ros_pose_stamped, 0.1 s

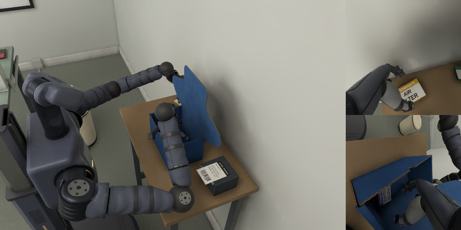R 518 0 894, 61 -24 -76, -14 90 -41, 65, tips 15 7 125, 24 86 125, 7 87 125, -10 41 62, -22 39 57. L 676 309 833, -2 -19 -98, -96 -28 7, 74, tips 15 -2 125, 24 -91 125, 6 -92 125, -10 -40 66, -21 -39 60. Base. Camera 170 -749 1738, 28 70 -66, 93 -38 0
right_pose: {position: {x: 0.5178, y: 0.0001, z: 0.8938}, orientation: {x: -0.135, y: 0.927, z: -0.175, w: 0.303}}
right_gripper: {position: 0.0650}
right_thumb: {thumb_x: 0.0152, thumb_y: 0.0065, thumb_z: 0.1246}
right_index: {index_x: 0.0240, index_y: 0.0862, index_z: 0.1253}
right_middle: {middle_x: 0.0066, middle_y: 0.0869, middle_z: 0.1253}
right_ring: {ring_x: -0.0099, ring_y: 0.0413, ring_z: 0.0620}
right_little: {little_x: -0.0216, little_y: 0.0394, little_z: 0.0571}
left_pose: {position: {x: 0.6762, y: 0.3087, z: 0.8326}, orientation: {x: 0.798, y: -0.595, z: 0.049, w: 0.080}}
left_gripper: {position: 0.0742}
left_thumb: {thumb_x: 0.0150, thumb_y: -0.0024, thumb_z: 0.1247}
left_index: {index_x: 0.0240, index_y: -0.0914, index_z: 0.1254}
left_middle: {middle_x: 0.0058, middle_y: -0.0918, middle_z: 0.1253}
left_ring: {ring_x: -0.0098, ring_y: -0.0400, ring_z: 0.0663}
left_little: {little_x: -0.0212, little_y: -0.0389, little_z: 0.0599}
base: {forward: 0.0000, left: 0.0000, turn_left: 0.000}

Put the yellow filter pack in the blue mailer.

right_pose: {position: {x: 0.5171, y: -0.0031, z: 0.9131}, orientation: {x: -0.250, y: 0.877, z: -0.207, w: 0.355}}
right_gripper: {position: 0.0652}
right_thumb: {thumb_x: 0.0152, thumb_y: 0.0068, thumb_z: 0.1246}
right_index: {index_x: 0.0239, index_y: 0.0862, index_z: 0.1253}
right_middle: {middle_x: 0.0066, middle_y: 0.0871, middle_z: 0.1253}
right_ring: {ring_x: -0.0099, ring_y: 0.0413, ring_z: 0.0636}
right_little: {little_x: -0.0215, little_y: 0.0393, little_z: 0.0585}
left_pose: {position: {x: 0.6762, y: 0.3087, z: 0.8327}, orientation: {x: 0.798, y: -0.595, z: 0.049, w: 0.080}}
left_gripper: {position: 0.0744}
left_thumb: {thumb_x: 0.0151, thumb_y: -0.0021, thumb_z: 0.1246}
left_index: {index_x: 0.0241, index_y: -0.0915, index_z: 0.1254}
left_middle: {middle_x: 0.0058, middle_y: -0.0924, middle_z: 0.1253}
left_ring: {ring_x: -0.0098, ring_y: -0.0401, ring_z: 0.0654}
left_little: {little_x: -0.0214, little_y: -0.0389, little_z: 0.0594}
